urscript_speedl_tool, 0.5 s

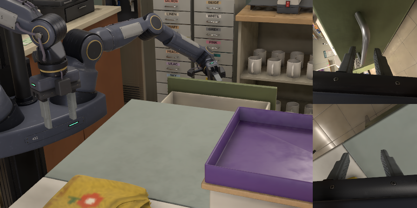R -258 472 1011, 0 100 0, 74 0 67, 59. L 235 683 1676, 24 34 -91, 16 91 38, 34. Base. Camera 760, -2 40 92, 100 4 0

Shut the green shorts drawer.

speedl(in_tool([0.000, 0.000, 0.000, 0.00, 0.00, 0.00]), a=5) # right
rq_move(118) # right
speedl(in_tool([-0.001, 0.001, 0.013, 0.00, 0.00, 0.00]), a=5) # left
rq_move(255) # left
set_base([0.000, 0.000, 0.000])
